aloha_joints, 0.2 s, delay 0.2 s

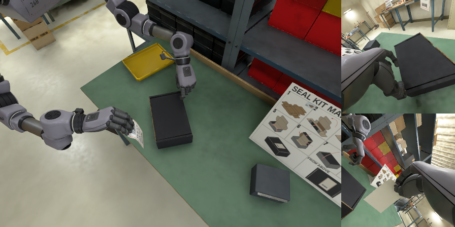R joints 2 33 92 -80 30 96, 570 -293 267, 70 19 -69, 51 54 67, 0, tips 15 48 122, 21 58 125, 5 57 124, -11 55 122, -30 56 109. L joints 40 -6 46 -151 66 131, 628 10 120, -10 -10 -99, -68 73 0, 27, tips 16 -18 110, 23 -76 111, 5 -43 74, -11 -40 66, -27 -37 59. Torso joints 607. Base. Camera 861 -495 841, -27 45 -85, 90 42 -6
[0.699, -0.096, 0.805, -2.642, 1.148, 2.289, 0.28, 0.016, -0.018, 0.110, 0.023, -0.076, 0.111, 0.005, -0.043, 0.074, -0.011, -0.040, 0.066, -0.027, -0.037, 0.059, 0.038, 0.582, 1.603, -1.403, 0.523, 1.678, 0.00, 0.015, 0.048, 0.122, 0.021, 0.058, 0.125, 0.005, 0.057, 0.124, -0.011, 0.055, 0.122, -0.030, 0.056, 0.109, 0.607, 0.000, 0.000, 0.000]

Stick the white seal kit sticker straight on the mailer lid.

[0.697, -0.097, 0.807, -2.641, 1.146, 2.290, 0.33, 0.016, -0.014, 0.110, 0.024, -0.077, 0.111, 0.005, -0.044, 0.074, -0.011, -0.040, 0.066, -0.027, -0.037, 0.060, 0.148, 0.301, 1.586, -1.950, 0.569, 1.900, 0.00, 0.018, 0.066, 0.113, 0.020, 0.047, 0.120, 0.005, 0.049, 0.120, -0.012, 0.055, 0.122, -0.030, 0.056, 0.109, 0.607, 0.000, 0.000, 0.000]
